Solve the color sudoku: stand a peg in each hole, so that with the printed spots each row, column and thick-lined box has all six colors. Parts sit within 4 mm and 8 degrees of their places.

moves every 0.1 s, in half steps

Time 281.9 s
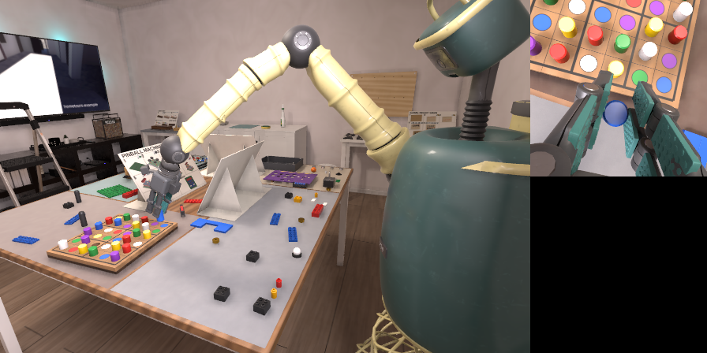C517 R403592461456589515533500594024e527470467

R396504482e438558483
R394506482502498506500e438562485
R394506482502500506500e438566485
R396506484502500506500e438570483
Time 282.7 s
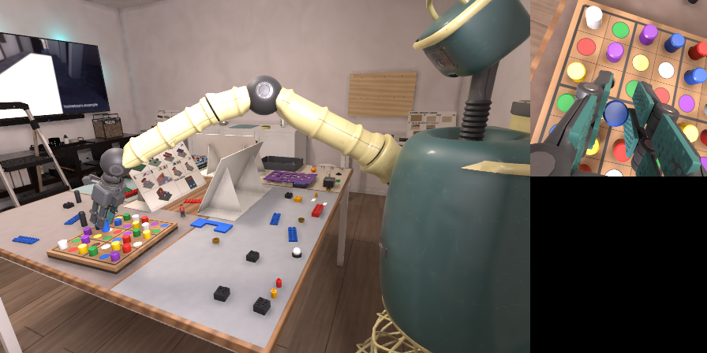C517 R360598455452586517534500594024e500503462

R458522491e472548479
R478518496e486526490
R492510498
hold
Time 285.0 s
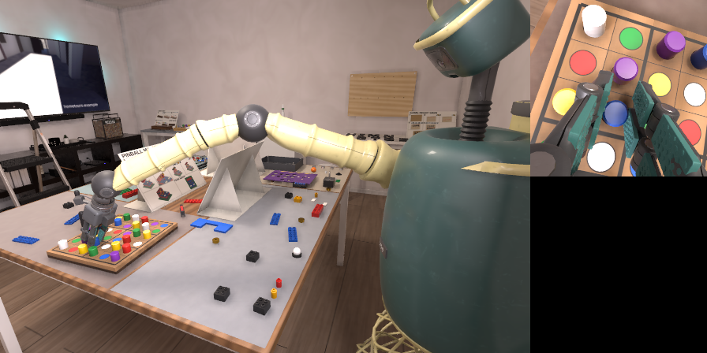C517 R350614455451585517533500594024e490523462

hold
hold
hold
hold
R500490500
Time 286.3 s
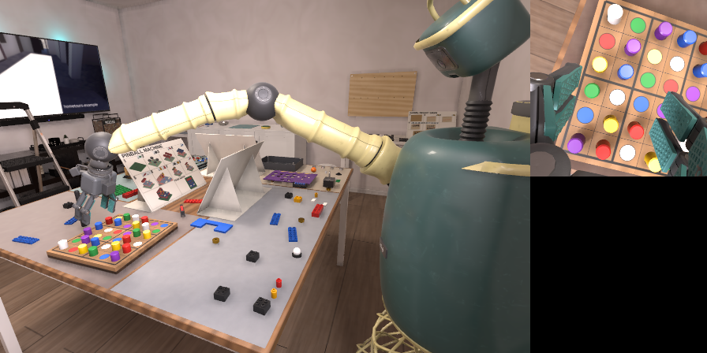C517 R364586447466593511531500595080e498506467

R563458461494498484500
R551470469496500488500
R534480479
R518490488
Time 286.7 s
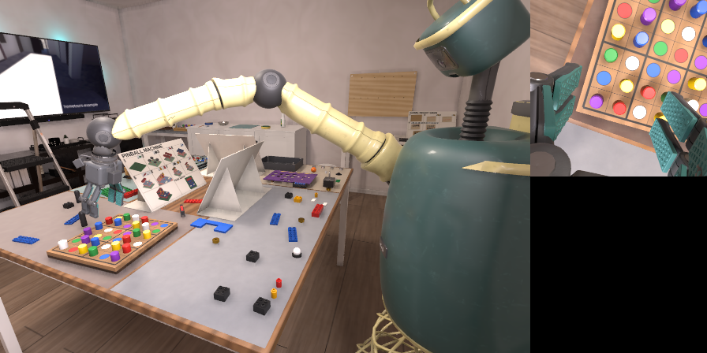C517 R375579440473596508530500595080e503498468

hold
R502500498
hold
hold
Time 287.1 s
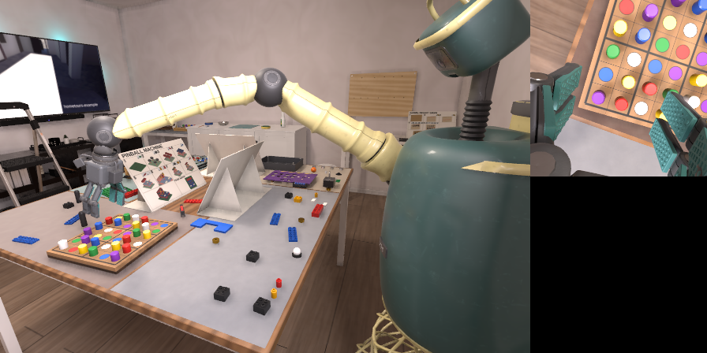C517 R376579439474596508530500595080e504497468

hold
hold
hold
hold
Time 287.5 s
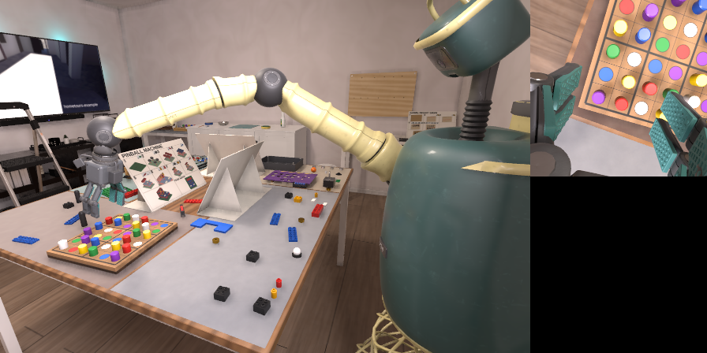C517 R376579439474596508530500595080e504497468

hold
hold
hold
hold
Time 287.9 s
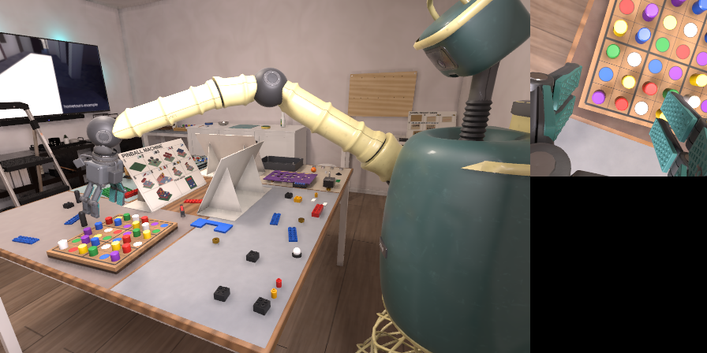C517 R376579439474596508530500595080e504497468

done
